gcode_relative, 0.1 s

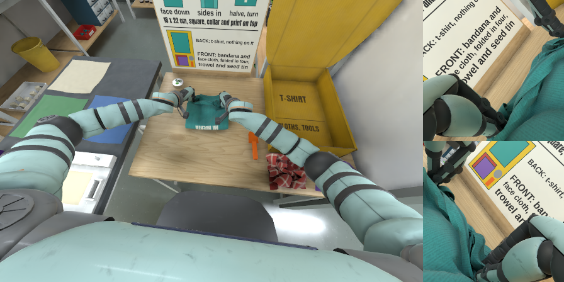R 589 22 809, 34 14 -93, 86 35 37, 0, tips 12 31 106, 14 44 106, 3 44 106. L 603 158 808, 34 -14 -93, -86 35 -37, 0, tips 9 -37 105, 18 -35 103, 2 -45 108. Base. Head 7 55. Camera 133 9 1337, 44 7 -89, 11 -99 -2

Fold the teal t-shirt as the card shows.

T1 G91 G1 X0.5 Y-0.1 Z0.0 A0.2 B0.0 C-0.2 S0.0
T2 G91 G1 X0.0 Y0.0 Z0.0 A0.0 B0.0 C0.0 S0.5
